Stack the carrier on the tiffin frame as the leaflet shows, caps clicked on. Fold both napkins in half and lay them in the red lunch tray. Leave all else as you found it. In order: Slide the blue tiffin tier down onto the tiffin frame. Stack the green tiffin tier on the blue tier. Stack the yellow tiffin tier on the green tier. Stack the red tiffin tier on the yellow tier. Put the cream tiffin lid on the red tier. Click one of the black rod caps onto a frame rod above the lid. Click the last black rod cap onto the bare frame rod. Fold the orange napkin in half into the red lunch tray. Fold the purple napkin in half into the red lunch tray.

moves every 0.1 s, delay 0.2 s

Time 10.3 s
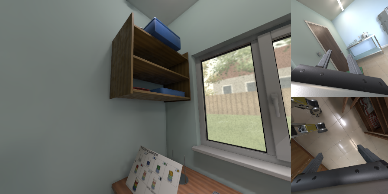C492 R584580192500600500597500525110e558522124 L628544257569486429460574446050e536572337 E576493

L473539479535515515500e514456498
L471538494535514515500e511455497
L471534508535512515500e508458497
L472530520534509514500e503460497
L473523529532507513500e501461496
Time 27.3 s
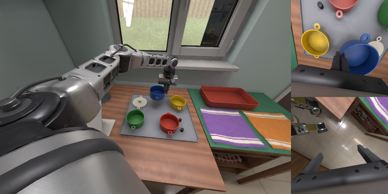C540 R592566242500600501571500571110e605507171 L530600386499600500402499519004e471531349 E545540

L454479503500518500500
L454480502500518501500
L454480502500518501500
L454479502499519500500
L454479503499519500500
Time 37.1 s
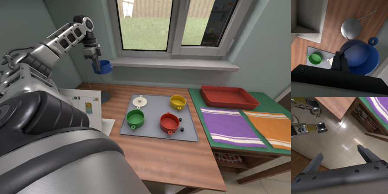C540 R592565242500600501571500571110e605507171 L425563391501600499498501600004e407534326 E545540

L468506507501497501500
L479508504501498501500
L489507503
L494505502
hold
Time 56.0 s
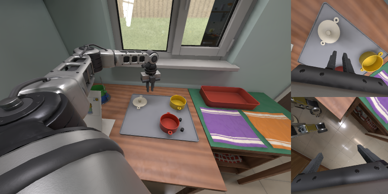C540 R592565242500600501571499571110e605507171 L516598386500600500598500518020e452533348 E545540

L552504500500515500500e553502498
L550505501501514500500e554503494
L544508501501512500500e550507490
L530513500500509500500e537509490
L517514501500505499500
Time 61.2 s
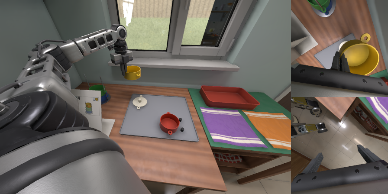C540 R592565242500600501571500571110e605507171 L459568391500600500570500571004e418530335 E545540

L450488503500485500500
L448493503500485501500
L448497503500486501500
L448500503500486500500
L448501503500486500500
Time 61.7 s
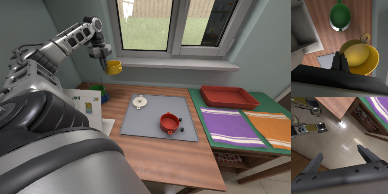C540 R592565242500600501571500571110e605507171 L434563393499600500550500587004e410532329 E545540

L450502503501486500500
L455503503501488500500
L466505502500492501500
L478507502500496501500
L488507502501498500500
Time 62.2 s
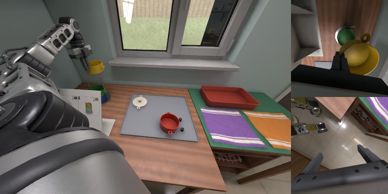C540 R593565242500600501571499571110e605507171 L409565394500600499529501596004e407533326 E545540

L494505500
L498502500
hold
hold
hold
hold
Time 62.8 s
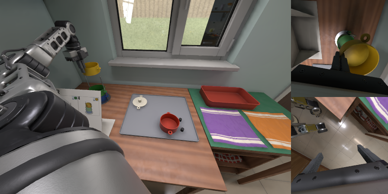C540 R592565242500600501571500571110e605507171 L405568395500600500527500596004e407533325 E545540

L500499497500501501500
L499500495500502501500
L499500493500502500500
L499500494500502500500
L500499497
hold
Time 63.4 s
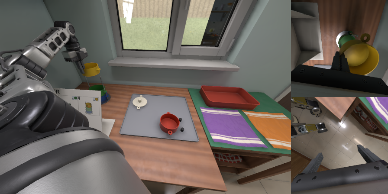C540 R592565242500600501571499571110e605507171 L405568392499600500530501595004e405534323 E545540

L500500499
hold
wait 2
L500502501501500499500
L500506501
L499512500
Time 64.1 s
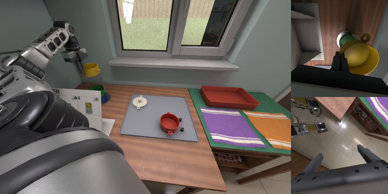C540 R592565242500600501571500571110e605507171 L405568392499600500530501595004e404534323 E545540

L500516500
L500519500
L500519500
L500518500
L500518500
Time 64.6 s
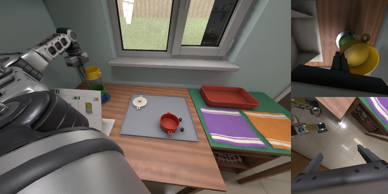C540 R592565242500600501571500571110e605507171 L404577392499600500530500595004e403535321 E545540

L500523500
L500529500
L500531500
L500529500
L500521500
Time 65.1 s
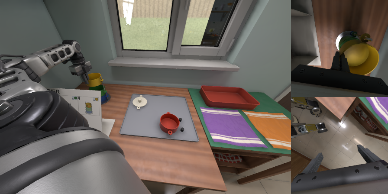C540 R592565242500600501571500571110e605507171 L405590392500600500530500595004e402535320 E545540

L500514500
L500508500
L500505500
hold
hold
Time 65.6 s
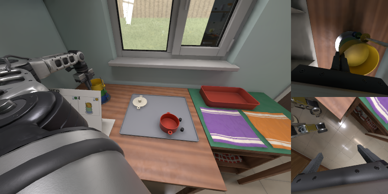C540 R592565242500600501571499571110e605507171 L404598392499600501530499595004e402535321 E545540

L500506500
L500506500501500499500
L500507501502499499500
L501507501502499499500
L501508501502500499500
L500508502502500499500
L500508502501501499500
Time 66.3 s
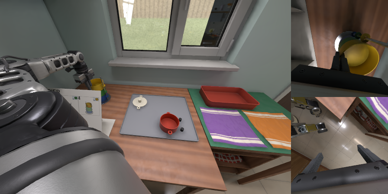C540 R592565242500600501571499571110e605507171 L405598392500600503529497596004e401536319 E545540

L499508502500502500500
L499508502500502500500
L499507501499501500500
L499507501498500501500
L499506501497500501500
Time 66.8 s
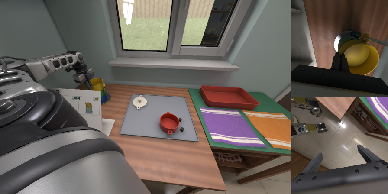C540 R592565242500600501571499571110e605507171 L404598393501600504531496595004e401536319 E545540

L500506501498499501500
L500506500
L500505500499500500500
L499505501499500500500
hold
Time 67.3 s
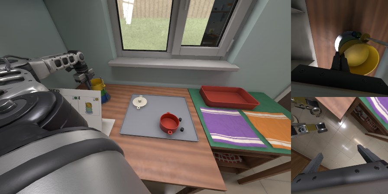C540 R592565242500600501571499571110e605507171 L405598392500600501531499595004e402535320 E545540

hold
L500504500
L500501500
L500496501
L500490501
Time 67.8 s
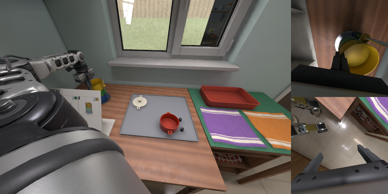C540 R592565242500600501571499571110e605507171 L405598392500600501531500595004e402535320 E545540

L501481500
L501475500e499502498
L500470500e500504500
L500467500e500500501
L500465499e501497502
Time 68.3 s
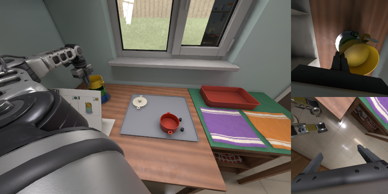C540 R592565242500600501571500571110e605507171 L405588392500600500531500595004e402536320 E545540

L500465499e503497504
L503466499e504498506
L508467499
L519472497500499500500
L531479495500498500500
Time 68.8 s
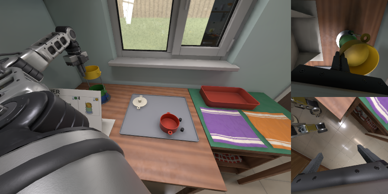C540 R592565242500600501571500571110e605507171 L406569391500600500531500595004e404534322 E545540

L542489493500498500500
L548496492500498500500
L550500491500497500500
L550502492500497499500
L544510493500497499500
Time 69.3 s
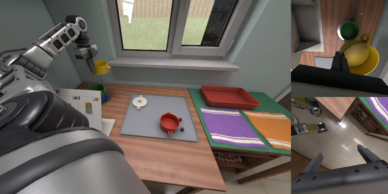C540 R592565242500600501571500571110e605507171 L428563388499600501526500596004e406533324 E545540

L535520494500497499500
L524533496500497499500
L515543498500497500500
L510549499500497500500
L508550498500497499500
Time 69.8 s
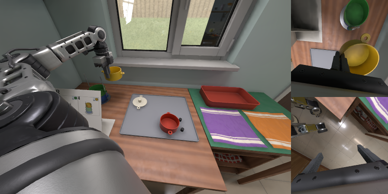C540 R592565242500600501571499571110e605507171 L446577385499600500521500598004e407533325 E545540

L508550498501497499500
L507549499501497500500
L505547500
L503544500
L501540500
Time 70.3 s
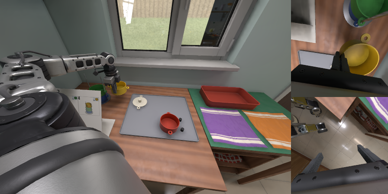C540 R592565242500600501571499571110e605507171 L450605384500600500516500599004e409534327 E545540

L501535500
L500526500
L500518500
L500510500
L500504500
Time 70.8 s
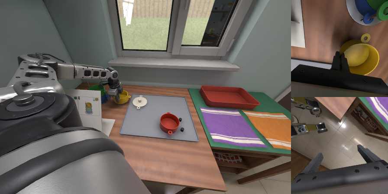C540 R592565242500600501571499571110e605507171 L450622384500600500516500599004e413535331 E545540

L500501501
hold
hold
hold
L500499500500499500516
hold
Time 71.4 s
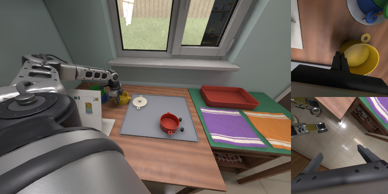C540 R592565242500600501571500571110e605507171 L450623384500600500516500599004e413536332 E545540

L500500500
hold
L500496499
L500488499
L499476498
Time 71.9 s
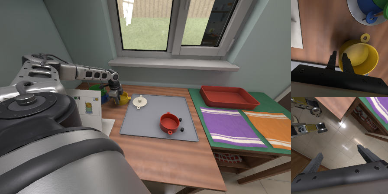C540 R592565242500600501571500571110e605507171 L450622384500600500515500599020e413535331 E545540

L499462497
L498453497
L497450497
L490455497500501500500
L479466498499503500500
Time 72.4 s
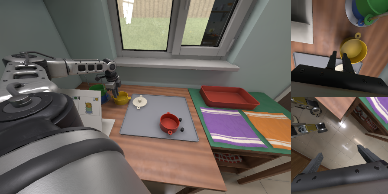C540 R592565242500600501571500571110e605507171 L449599383500600501516499599020e407533326 E545540

L466479501499505500500
L455490504500505500500
L450497505500506500500e488501485
L450499505500506500500e490502488
L454500507500504500500e495502493
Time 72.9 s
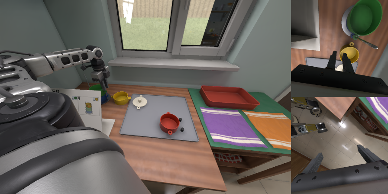C540 R592565242500600501571500571110e605507171 L427591384500600500525500597020e401532318 E545540

L460502510500503500500
L467503512
L473504513
L479503512500500501500
L485502509
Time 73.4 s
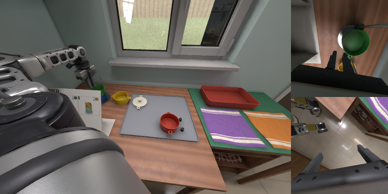C540 R592565242500600501571499571110e605507171 L409592389501600500528500596020e401533318 E545540

L491501505
hold
hold
hold
L500504500
